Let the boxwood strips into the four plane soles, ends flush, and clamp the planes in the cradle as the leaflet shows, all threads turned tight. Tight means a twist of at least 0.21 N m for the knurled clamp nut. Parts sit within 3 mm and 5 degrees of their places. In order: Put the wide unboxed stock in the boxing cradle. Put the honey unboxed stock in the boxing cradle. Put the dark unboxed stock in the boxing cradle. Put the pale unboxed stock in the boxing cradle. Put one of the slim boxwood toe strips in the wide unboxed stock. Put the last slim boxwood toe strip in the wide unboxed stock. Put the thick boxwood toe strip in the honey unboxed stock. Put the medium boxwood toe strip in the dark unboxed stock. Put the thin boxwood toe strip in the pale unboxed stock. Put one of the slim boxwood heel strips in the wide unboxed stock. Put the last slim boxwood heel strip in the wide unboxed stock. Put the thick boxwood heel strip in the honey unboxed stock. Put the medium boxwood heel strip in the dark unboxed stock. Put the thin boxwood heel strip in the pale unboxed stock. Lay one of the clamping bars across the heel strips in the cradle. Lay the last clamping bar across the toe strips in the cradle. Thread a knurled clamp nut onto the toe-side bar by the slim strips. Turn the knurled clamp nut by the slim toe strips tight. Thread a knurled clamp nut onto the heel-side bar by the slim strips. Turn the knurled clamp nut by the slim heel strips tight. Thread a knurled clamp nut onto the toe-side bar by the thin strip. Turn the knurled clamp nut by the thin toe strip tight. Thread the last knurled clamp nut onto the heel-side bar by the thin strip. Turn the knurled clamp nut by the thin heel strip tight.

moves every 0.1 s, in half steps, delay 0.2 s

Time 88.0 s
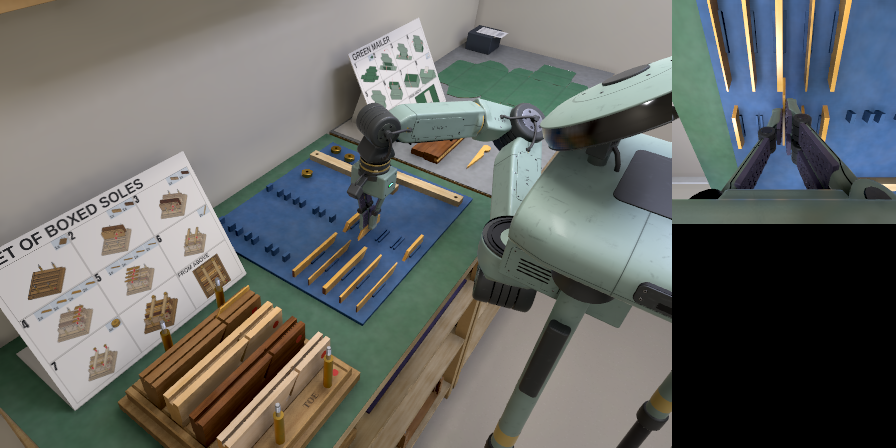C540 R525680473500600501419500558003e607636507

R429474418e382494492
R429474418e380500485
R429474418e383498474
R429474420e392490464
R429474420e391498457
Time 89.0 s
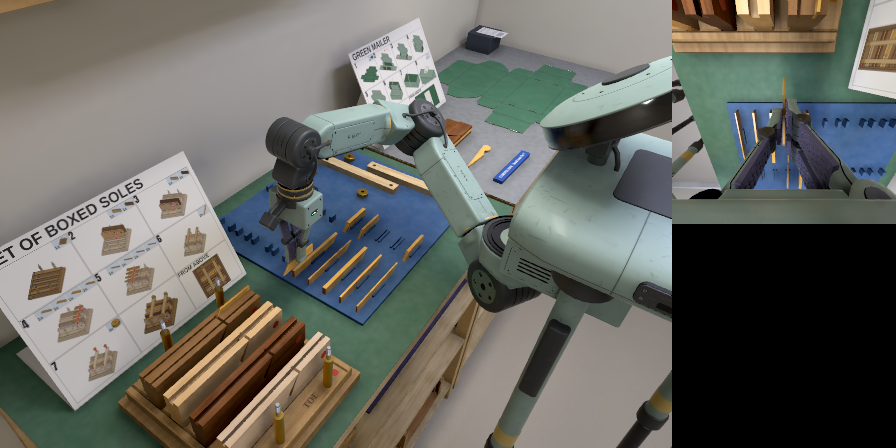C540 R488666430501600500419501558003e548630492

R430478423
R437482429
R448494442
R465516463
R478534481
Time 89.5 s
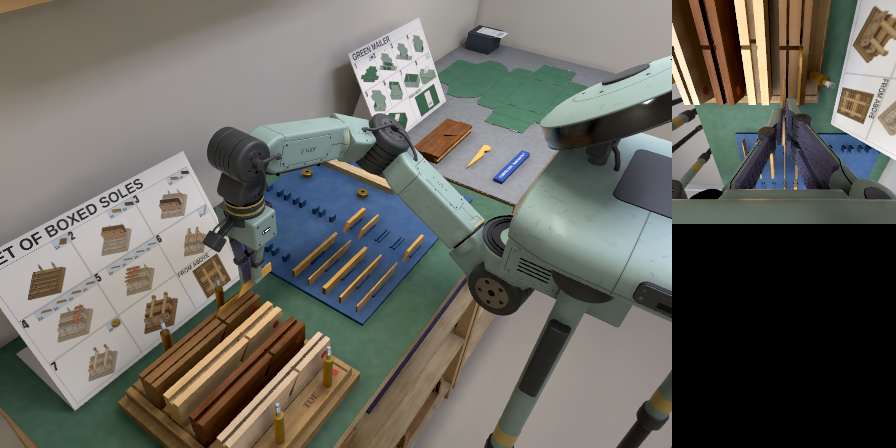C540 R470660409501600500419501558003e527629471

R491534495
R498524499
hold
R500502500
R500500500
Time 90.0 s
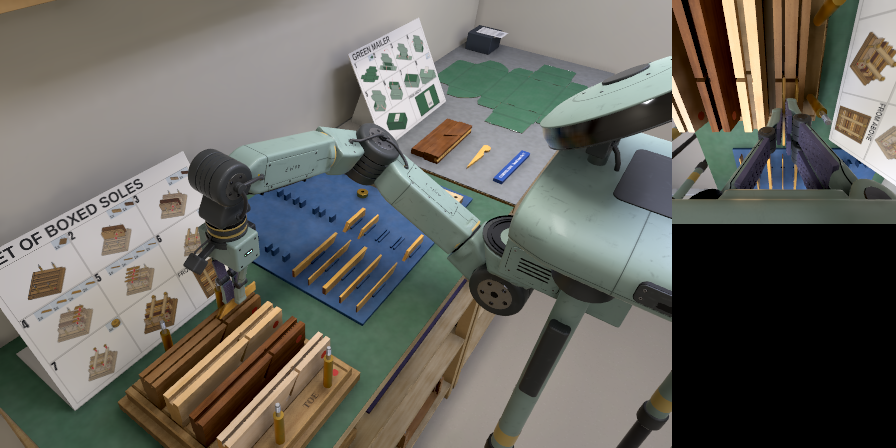C540 R465666404500600500419500558003e523632467

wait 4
R500502500
R500506500500498500500
R500510500
R500510500
R500510500
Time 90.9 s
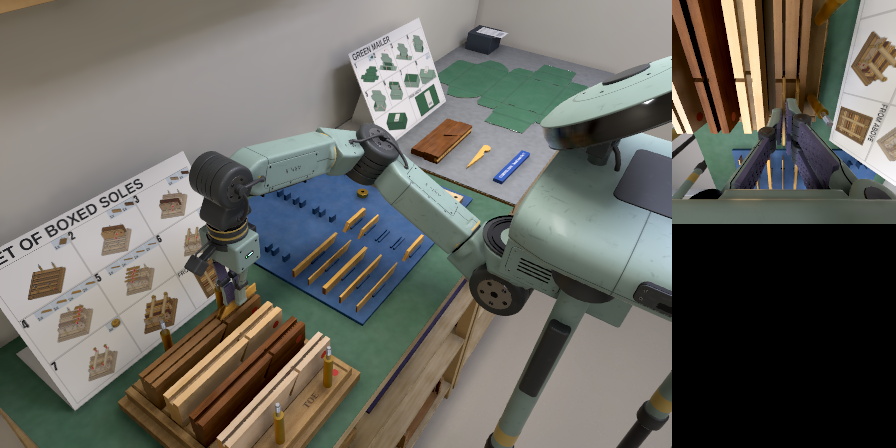C540 R465666404500600500418500558003e523632468

R500510500
R500510500
R499510502
R499510502
R500510500
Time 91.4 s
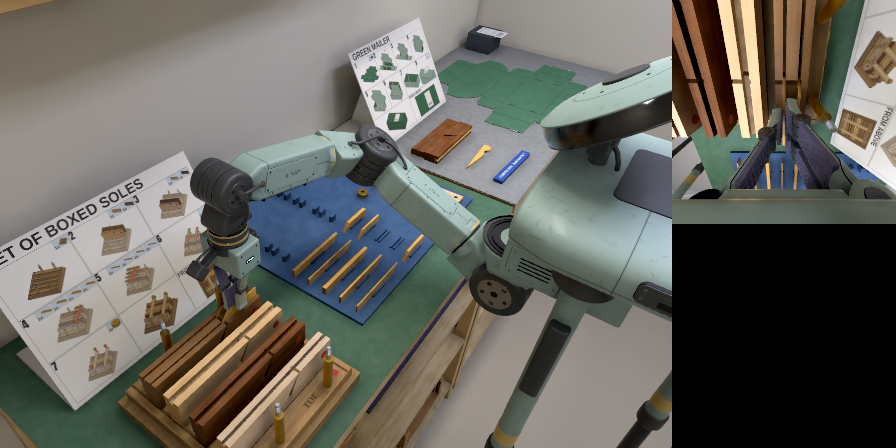C540 R465669404500600500418500557003e523633468

R500508500
R500500500
hold
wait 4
R500500500500500500510
hold
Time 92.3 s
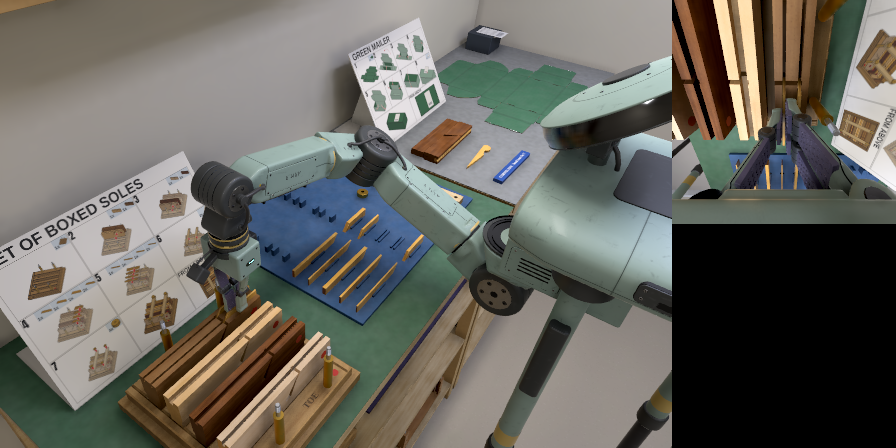C540 R465671404500600500418500557003e523634469

R500500500499500502504
hold
hold
hold
hold
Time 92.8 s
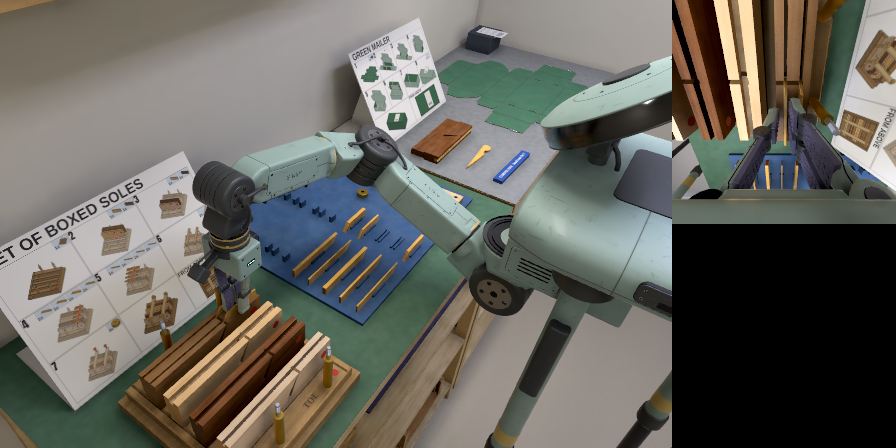C540 R465671404499600500418499557008e523634469

hold
hold
R502480501
R505460505
R519454530
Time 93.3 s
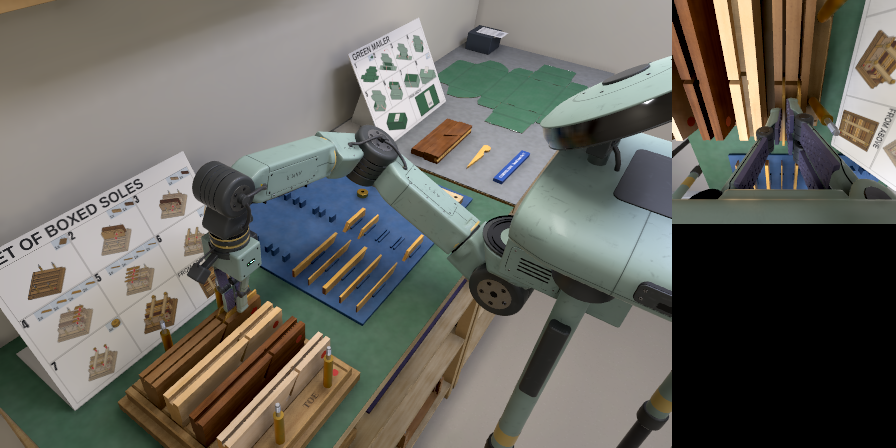C540 R465670404499600500418499557006e523634469

R533468561501500498512
R545492583
R550512589
R552520591
R553522592
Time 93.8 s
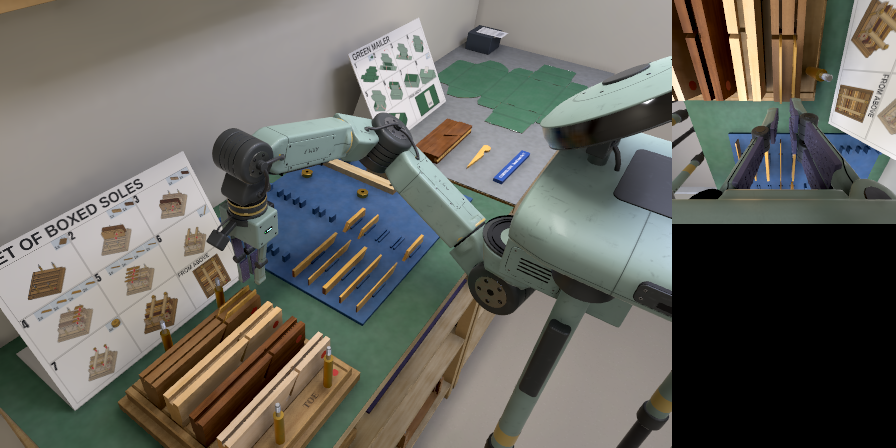C540 R472663417500600500418500557017e530631477

R553522592
R553522592
R555522594
R553522594
R552522591
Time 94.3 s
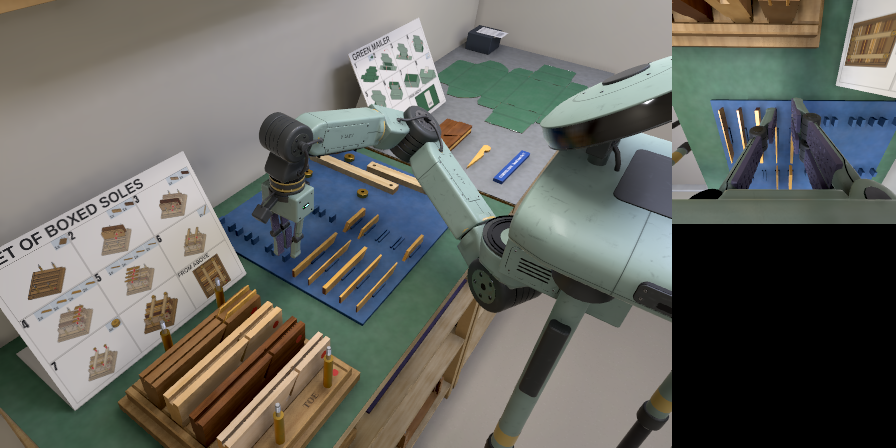C540 R486669442499600500418499557018e548636497

R552522591e593512540
R552522591e597508533
R552520591e599500523
R553522594e601500518
R552520589e589512514
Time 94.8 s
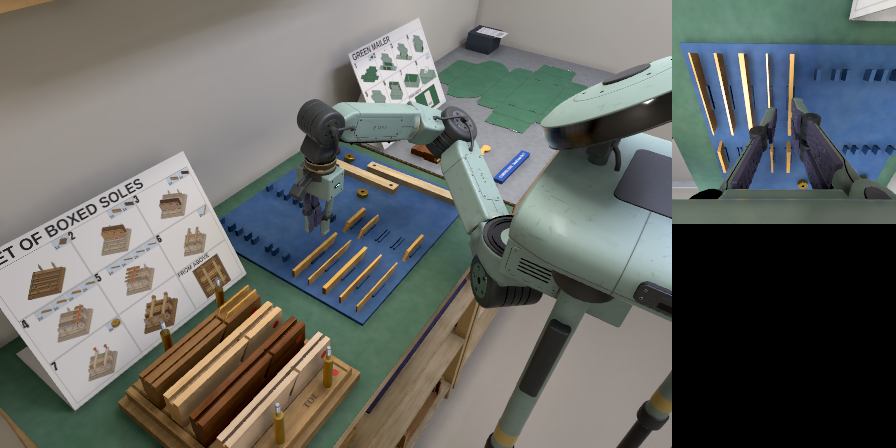C540 R500675466499600500418500557018e571642509

R552520589e587510508
R551520587e585500499
R548518582e575506498
R541518569e556518501
R526524549500500500500e537520502
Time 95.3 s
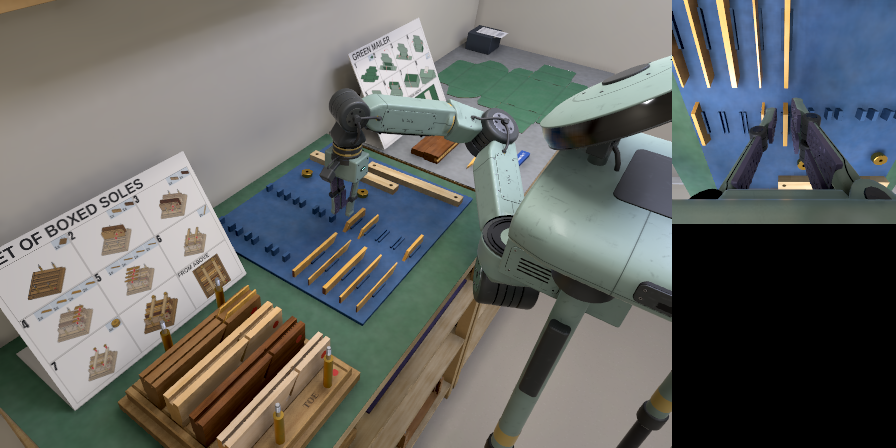C540 R514680490500600500418500557018e596644512

R517530530e528504497
R507526512e518490495
R503518505e510484492
R500510500e505490495
R500504500
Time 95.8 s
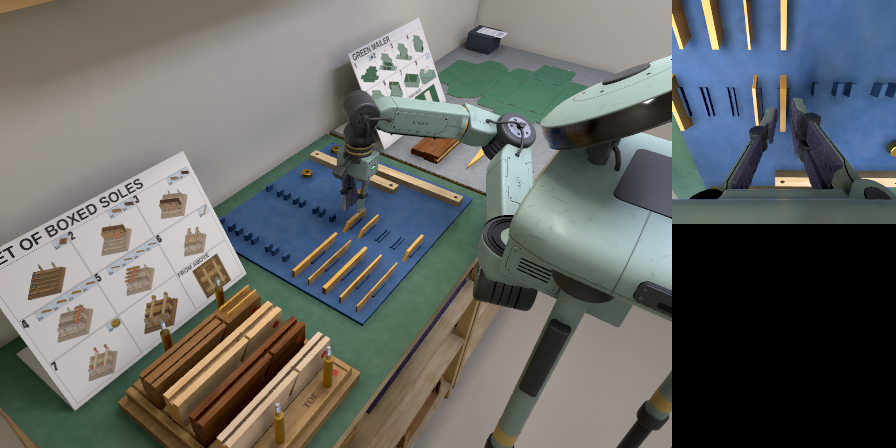C540 R519686499500600500418500557018e607646512

hold
hold
hold
R501514498
R501528498
R501534498
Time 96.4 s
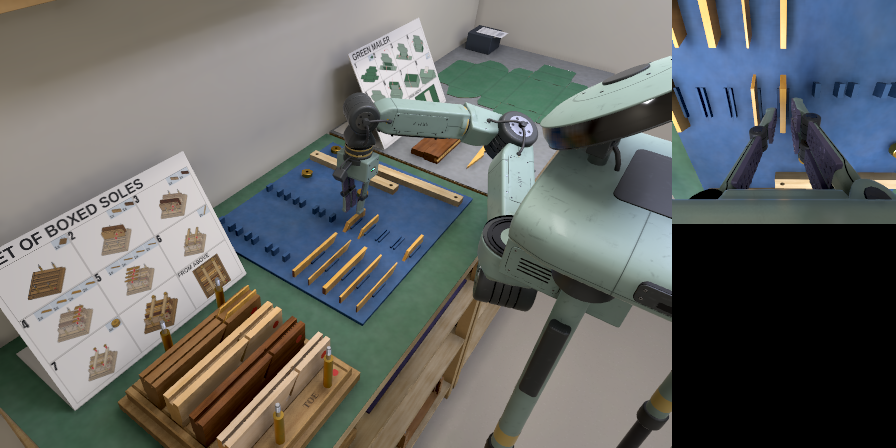C540 R519687499500600500418500557018e607645511

R500532500
R502520501
hold
hold
R500498500500500500482
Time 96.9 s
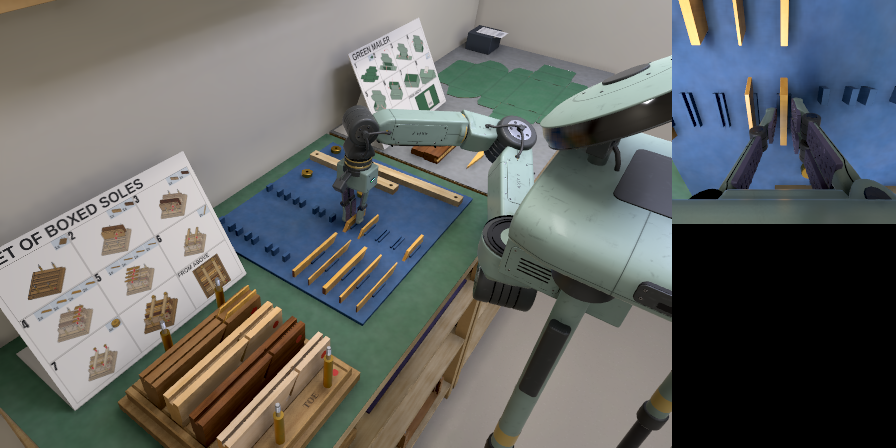C540 R520695499500600500418500557018e608648512

hold
hold
hold
hold
hold
hold
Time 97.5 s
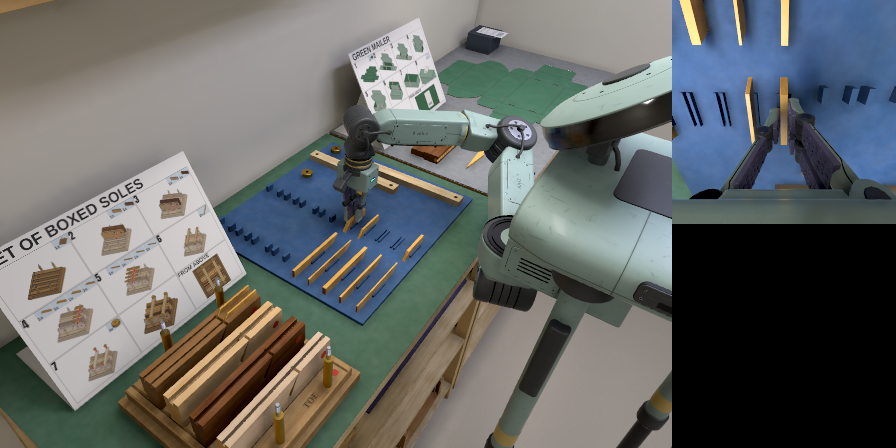C540 R520694499500600500418500557009e608648512

hold
R499478498
R496456493
R484442467
R473442439
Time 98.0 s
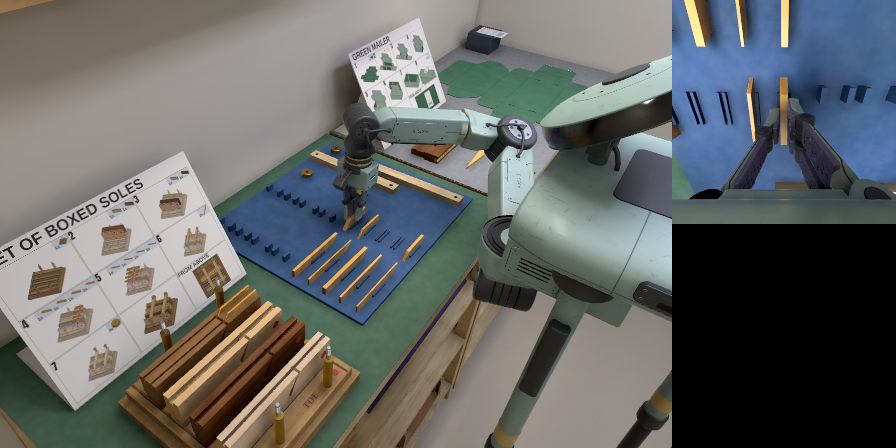C540 R520691499500600500418500557008e608647512

R462454419
R457466407
R457474401
R457474401e417488494
R455474400e411490490
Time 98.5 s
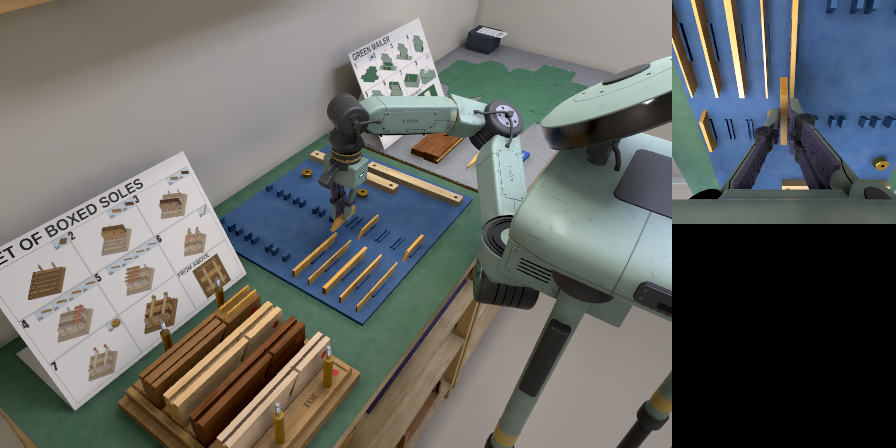C540 R511679480500600500418500557008e596637509

R454476404e414482480
R456474403e406490478
R455472398e404492471
R455474400e402494465
R457474401e402496458
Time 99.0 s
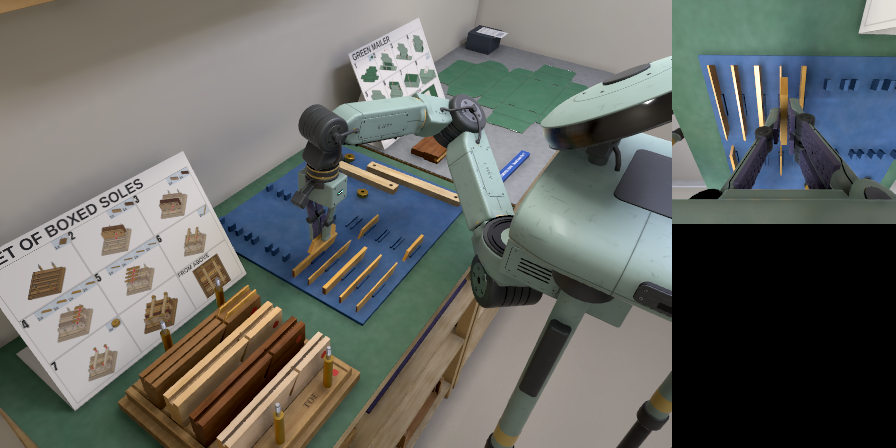C540 R499672453500600500418500557008e573633505

R457474401e410488450
R456476403e412490442
R454474402e409498438
R456474403e420492430
R455474400e431480421
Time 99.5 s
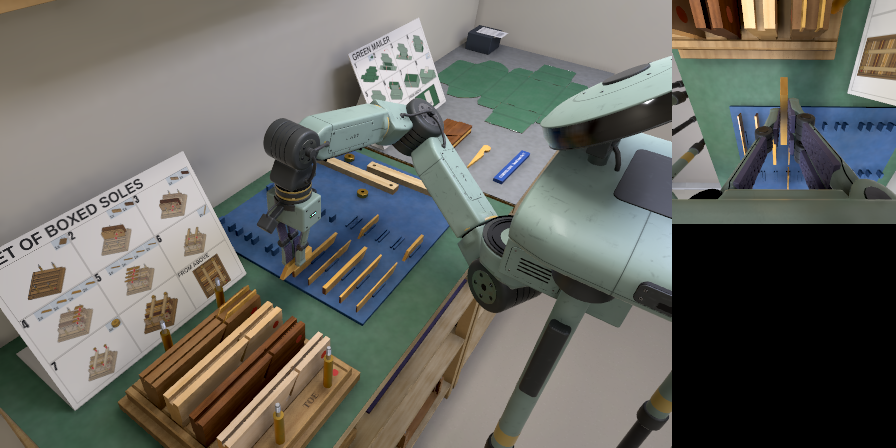C540 R488665427501600500418500557008e548630493

R458476403e433490419
R460482412e433508426
R466496426e445512437
R477516450
R489534474
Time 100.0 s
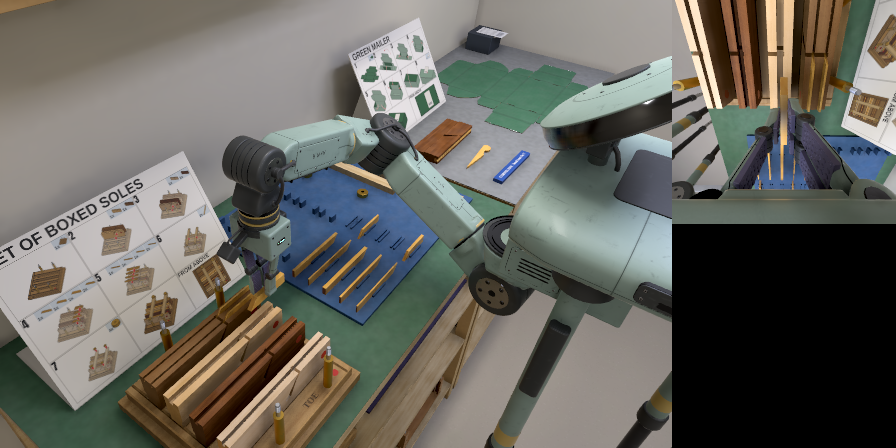C540 R477659402501600500418500557008e528629473

R496534493
R498524499
R500510500
hold
R500500500
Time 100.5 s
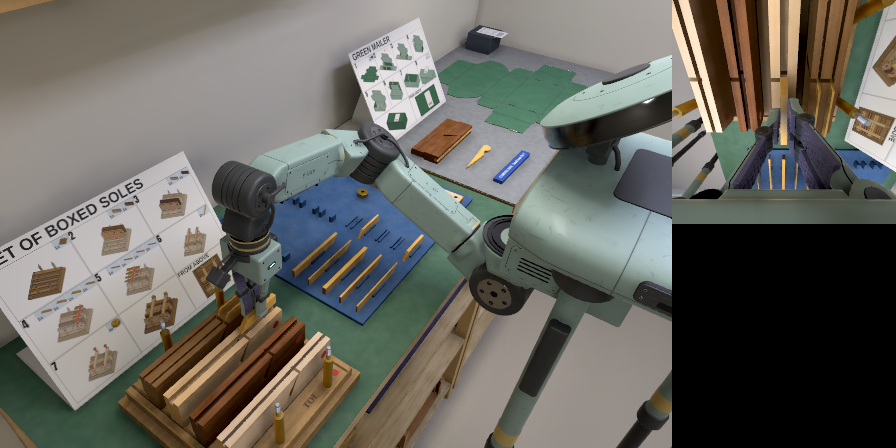C540 R474666397500600500418500557008e523632468

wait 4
R500502500
R500506500500502500500
R500508500
R500510500
R500510500
R500510500
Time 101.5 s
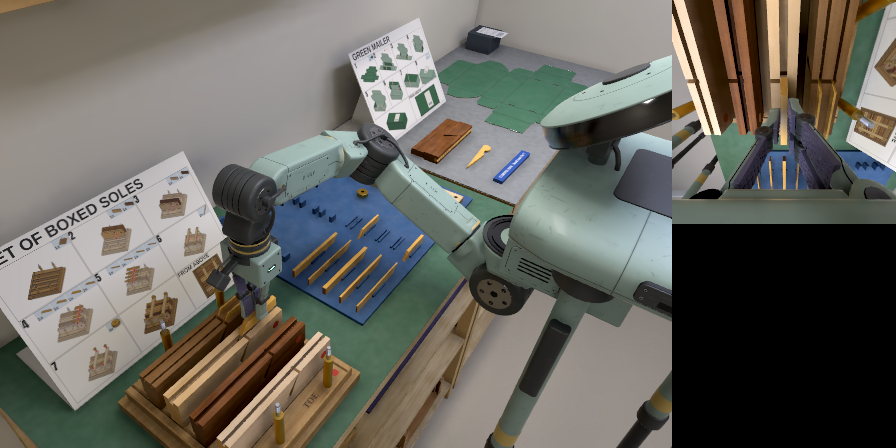C540 R474667397500600500419500558008e523632469

R500510500
R500510500
R500510500
R500510500
hold
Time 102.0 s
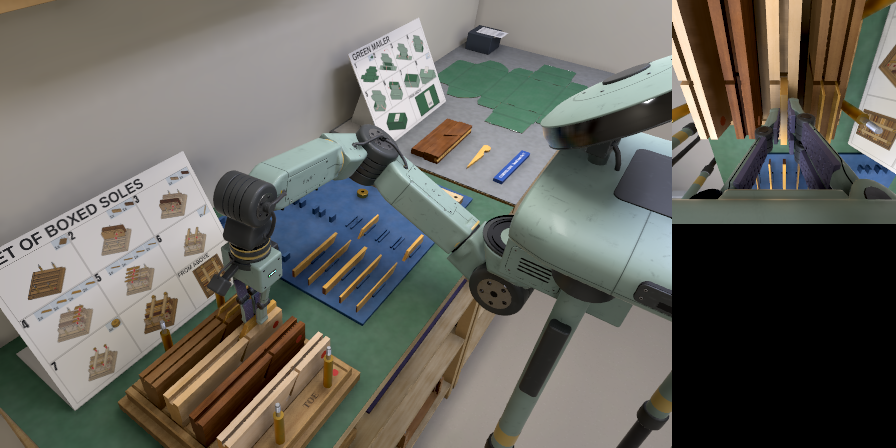C540 R474670397500600500419500558008e523633469

hold
R500500500
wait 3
R500500500500500500510
R500500500500500500504
hold
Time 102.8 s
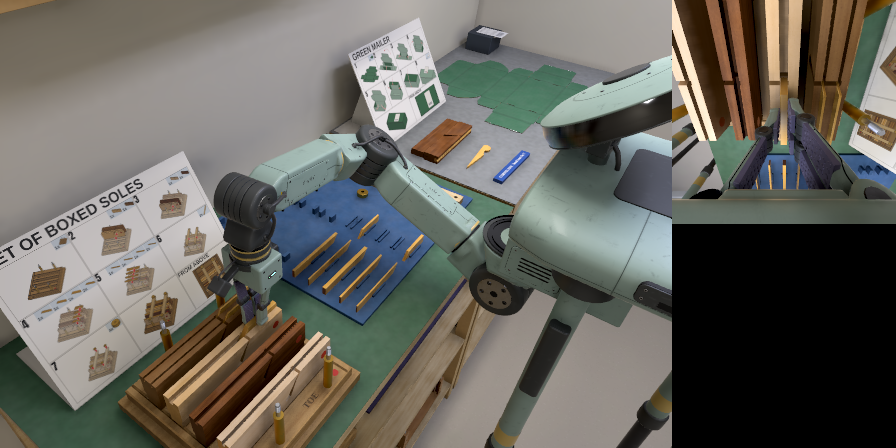C540 R474670397500600500419500558008e523634469

hold
hold
hold
R500482500
R505464505
R527458524
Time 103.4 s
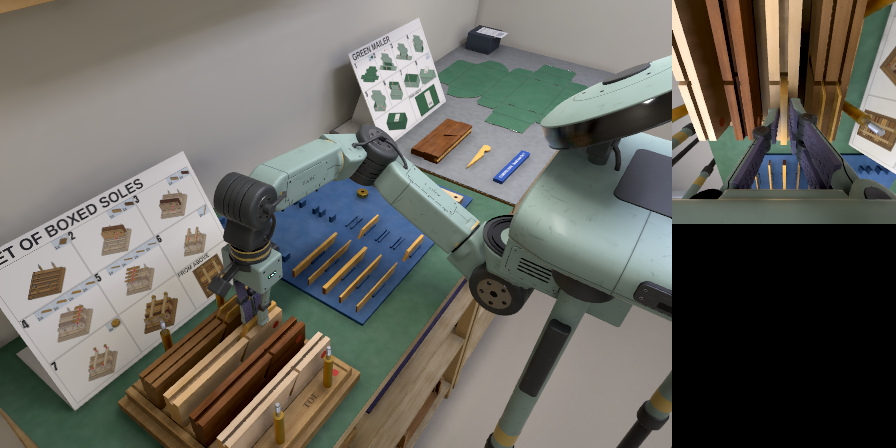C540 R474670397500600500419500558013e523634470

R551468549502500501504
R567490566
R573510572
R577520575
R579522576
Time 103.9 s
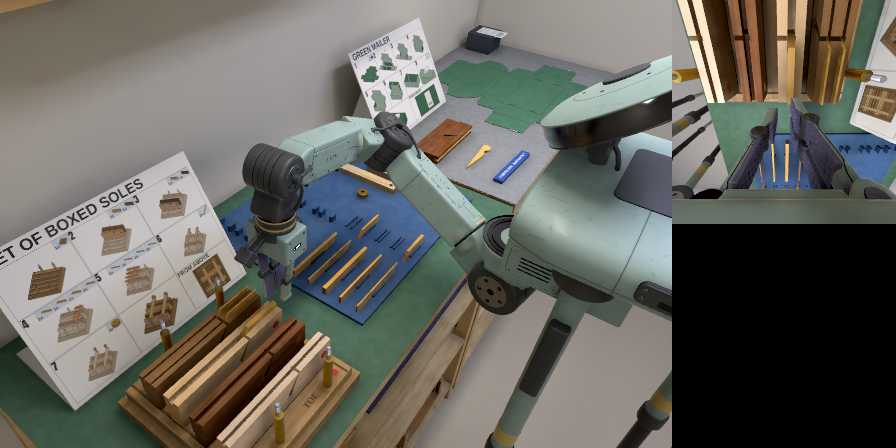C540 R485663408499600500419499558017e531630477

R581522576
R579522576
R577520575
R581520576e594528559
R579520576e608520553
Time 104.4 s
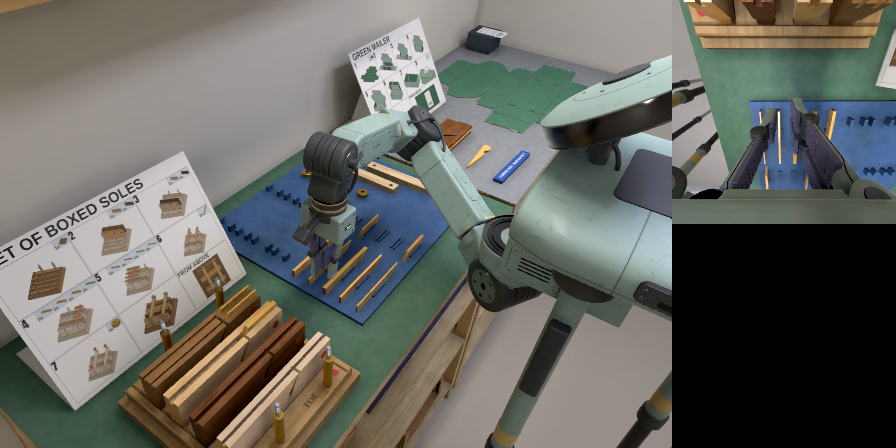C540 R506669427499600500419499558017e550636498

R577522573e621510542
R577522573e632508532
R579522576e644508521
R577520575e647508508
R577520573e656502491
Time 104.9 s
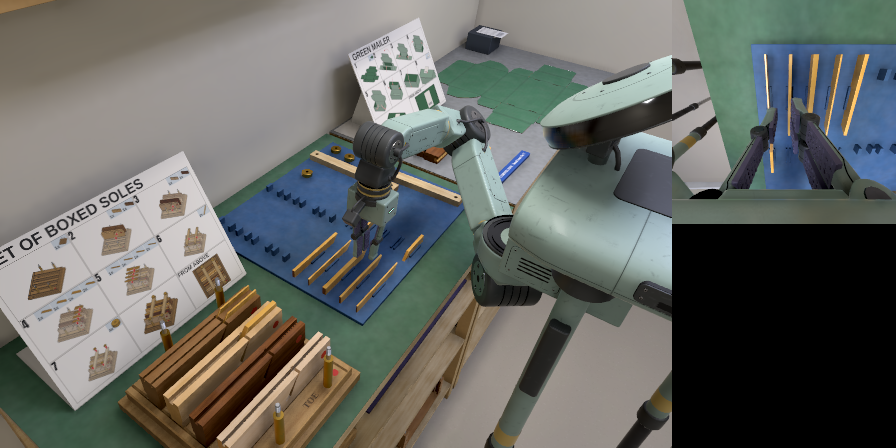C540 R526674447499600500419499558017e580642511

R577518573e651508480
R577520573e649510464
R569518567499500498500e633504454
R559518556e614496447
R541522538e581494456
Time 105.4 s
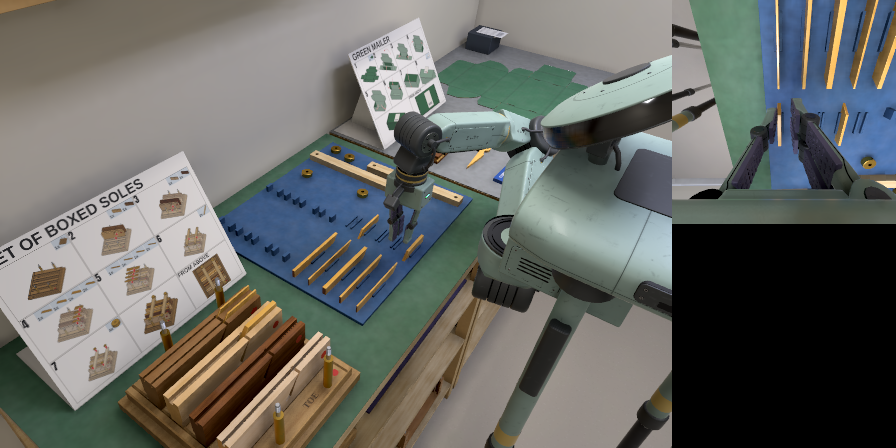C540 R548680468499600500419500558017e627645505

R526530526e547506474
R511526513
R505520505
R500508500
hold
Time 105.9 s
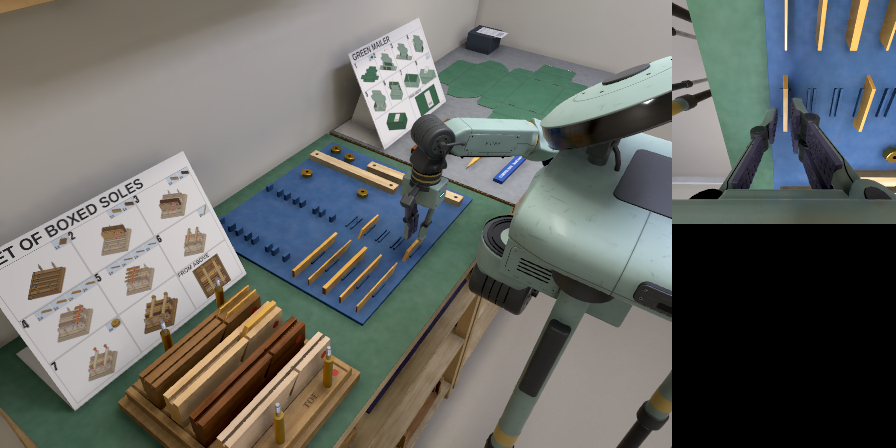C540 R554686474500600500419500558017e639646499

hold
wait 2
R499510502
R498520501
R498526501
R498526501
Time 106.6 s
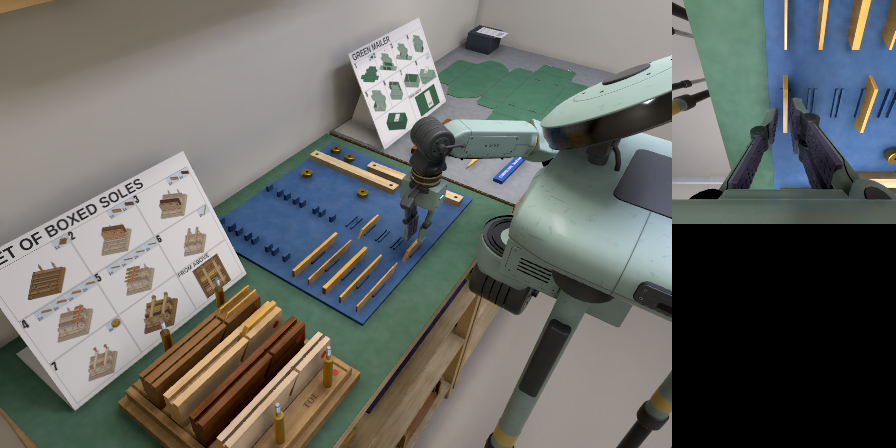C540 R554687474500600500419500558017e639647499

R499524502502500501500
R500522500
hold
R500504500
hold
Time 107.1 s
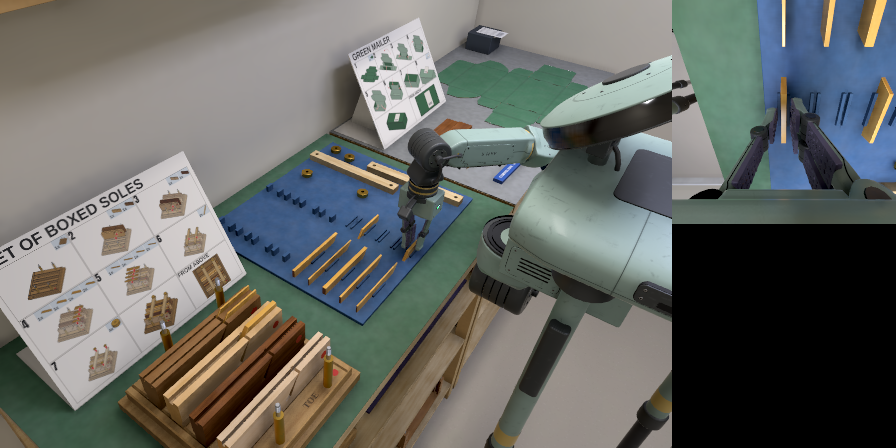C540 R554694475500600501419500558017e639650500

R500500500500500500484
hold
hold
hold
hold
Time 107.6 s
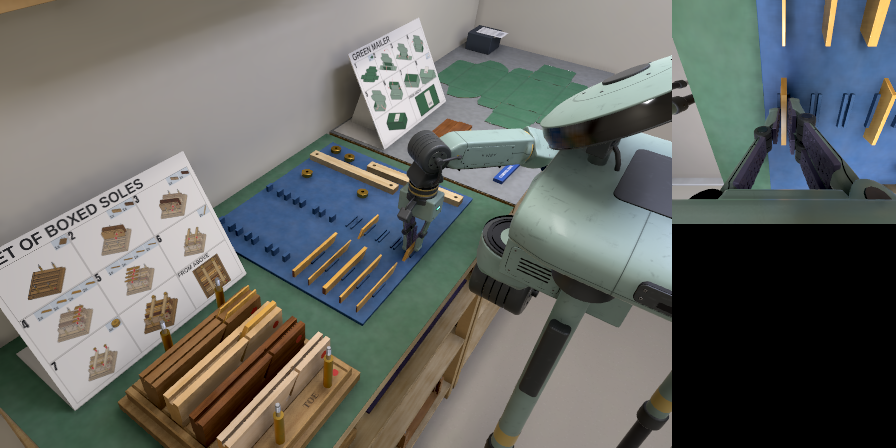C540 R554694474500600501419500558007e639650500

hold
hold
hold
R500478500
R495456495
R478444473
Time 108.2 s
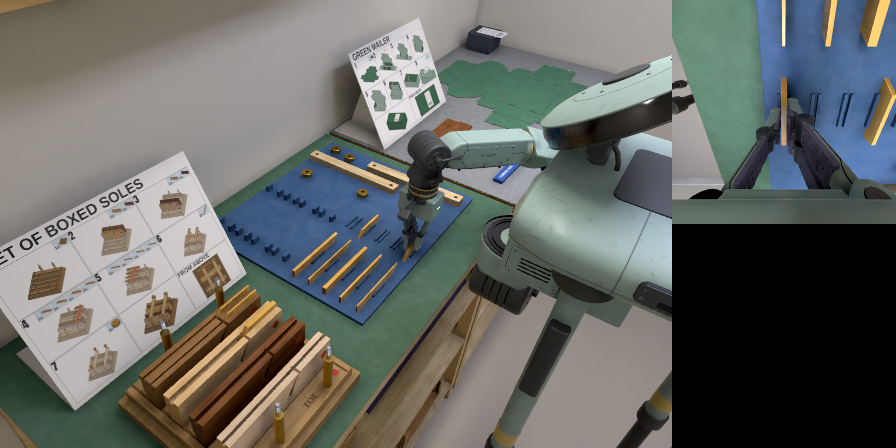C540 R554694474500600501419500558006e639650500

R460444449
R444454431
R435466420e395444521
R432474417e374466529
R433476419e360488532
